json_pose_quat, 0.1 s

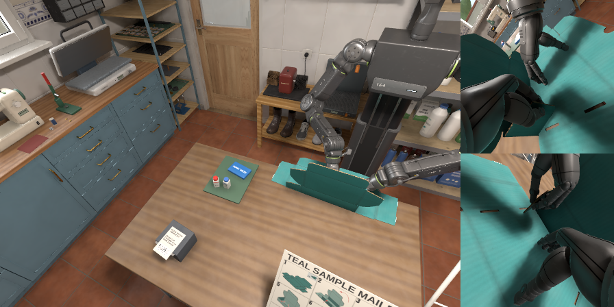R 453 -103 868, -6 -3 -100, 88 47 -6, 81, tips 13 -10 103, 18 89 104, 3 89 105, -11 90 102, -24 88 86. L 496 2 900, 9 2 -100, -26 97 0, 0, tips 13 -37 102, 18 -47 105, 3 -46 103, -10 -45 102, -22 -43 91. Base. Camera 1258 -70 1832, -55 -43 -71, -53 84 -9
{"right": {"position": [0.453, -0.103, 0.868], "rotation": [0.016, -0.512, -0.858, 0.028], "gripper": 0.081, "thumb": [0.013, -0.010, 0.103], "index": [0.018, 0.089, 0.104], "middle": [0.003, 0.089, 0.105], "ring": [-0.011, 0.090, 0.102], "little": [-0.024, 0.088, 0.086]}, "left": {"position": [0.496, 0.002, 0.900], "rotation": [0.047, -0.129, 0.991, 0.006], "gripper": 0.000, "thumb": [0.013, -0.037, 0.102], "index": [0.018, -0.047, 0.105], "middle": [0.003, -0.046, 0.103], "ring": [-0.010, -0.045, 0.102], "little": [-0.022, -0.043, 0.091]}, "base": [0.000, 0.000, 0.000]}

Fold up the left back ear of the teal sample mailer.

{"right": {"position": [0.453, -0.104, 0.859], "rotation": [0.027, -0.512, -0.858, 0.044], "thumb": [0.013, -0.010, 0.104], "middle": [0.002, 0.098, 0.105]}, "left": {"position": [0.496, 0.002, 0.897], "rotation": [0.040, -0.132, 0.990, 0.004], "thumb": [0.018, -0.062, 0.088], "index": [0.016, -0.027, 0.095], "middle": [0.004, -0.039, 0.100], "ring": [-0.010, -0.043, 0.101], "little": [-0.023, -0.043, 0.091]}}
